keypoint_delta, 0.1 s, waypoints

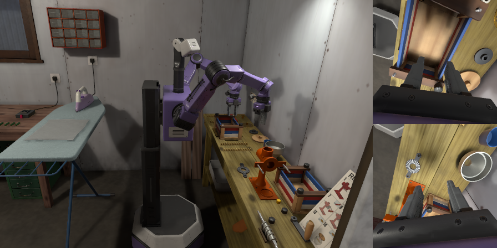R 427 496 1271, 3 100 -3, 76 0 65, 48. L 359 599 1706, 0 100 0, 97 0 25, 42. Base. Camera 760, 1 38 93, 100 -4 0

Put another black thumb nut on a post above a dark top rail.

R500501452493498505506499487 L501500499 B500500500
